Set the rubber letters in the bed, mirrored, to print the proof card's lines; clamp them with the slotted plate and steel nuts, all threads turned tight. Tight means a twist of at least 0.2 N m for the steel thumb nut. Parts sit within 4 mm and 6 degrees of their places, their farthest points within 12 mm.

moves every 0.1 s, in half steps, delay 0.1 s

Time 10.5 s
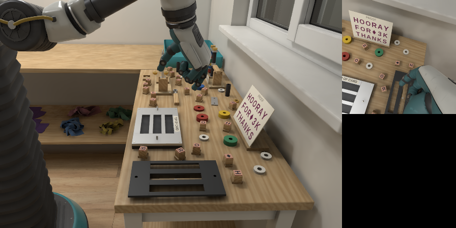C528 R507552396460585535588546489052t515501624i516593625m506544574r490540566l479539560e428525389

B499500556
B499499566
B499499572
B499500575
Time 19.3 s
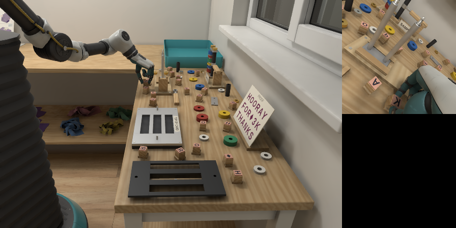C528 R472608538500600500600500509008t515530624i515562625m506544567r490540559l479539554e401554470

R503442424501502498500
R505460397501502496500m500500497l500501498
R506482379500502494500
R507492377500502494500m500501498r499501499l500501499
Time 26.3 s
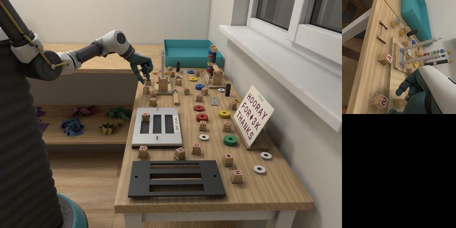C528 R473603526538591481545500589015t515526624i515568625m507543574r490540566l479539560e398564450

hold
hold
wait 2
R497496497
R497496495
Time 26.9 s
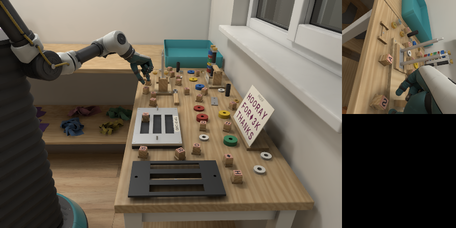C528 R473604526538591481545500589015t515526624i515568625m507543574r490540566l479539560e398564450

hold
hold
hold
R498506501
R498518501
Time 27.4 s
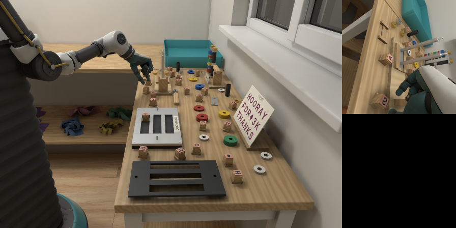C528 R473604526538591481545500589015t515526624i515568625m507543574r490540566l479539560e398565450

R498530501
R498532501
R498528499
R498518499
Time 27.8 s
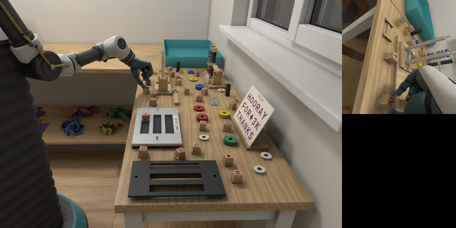C528 R473609526538591481545500589015t515526624i515568625m507543574r490540566l479539560e397565450

hold
R498500499
hold
hold
hold
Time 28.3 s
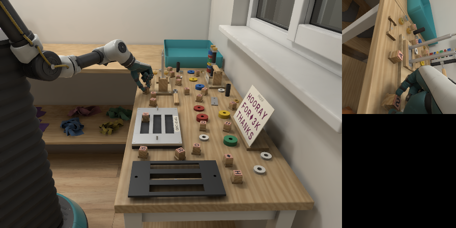C528 R473612526538591481545500589015t515525624i515568625m507543574r490540566l479539560e397565450

Rt500504500i500495500
hold
Rt500504500i500495500
Rt500504500i500494500
Rt500502500i500496499
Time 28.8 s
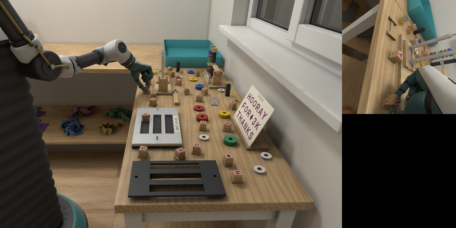C528 R473612526538591481545500589010t515529624i515564626m507543574r490540566l479539560e397565450

Rt501507498i501492497m500500498r500500498l500500498
Rt501513496i502487495m500500497r500500497l501500497
Rt502514496m500500497
Rt501515496i502487496m500500497r500500497l501501497
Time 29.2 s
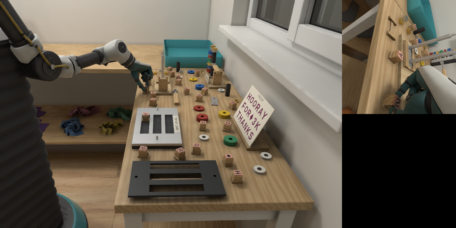C528 R473612526538591481545500589008t515529624i515561625m507543572r490540564l479539557e397565450

Rm500500497r500500497
R498484499m500500497l500500498
R498464499m500500497r500500497l500500498
R499446483501486498500
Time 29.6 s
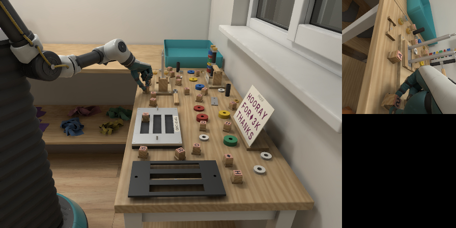C528 R473611526538591481545500589008t515530624i515562625m507543569r490540561l479540555e397565450

R501436452502460499500m500500497r500501497l500501498
R504444428502440499500
R505464420504432499500m500500497l500501498
R505484420504430501500r500501499
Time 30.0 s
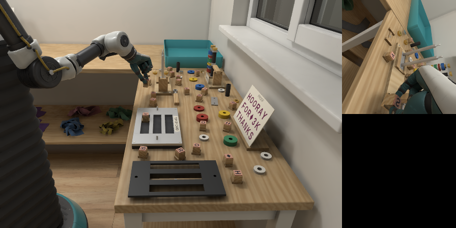C528 R474600517543590494517498599008t515530624i515562625m507544566r490541558l479541552e403566436

R504492422504432501500
R503494432504438501500m500501498r499501499l500501499
R504498437501442502500
R505498439501446502500
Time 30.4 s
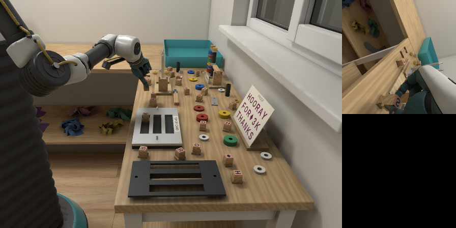C528 R475599502540590516471496596008t514530624i515562625m507544563r490542557l478542551e421557407

R508498438503448503500
R508498436503446503500
R510496438503448503500
R511496441501446504500
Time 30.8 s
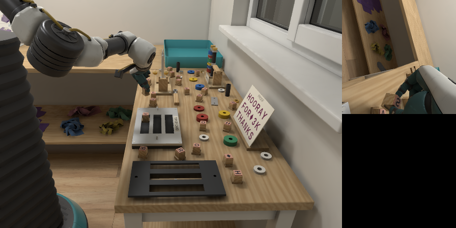C528 R476599490530590531438494578008t514530624i515562625m507545562r490542556l478542551e437537393

R514496431501438504500
R515496421503426505500
R516494411503420505500
R514496410502418507500
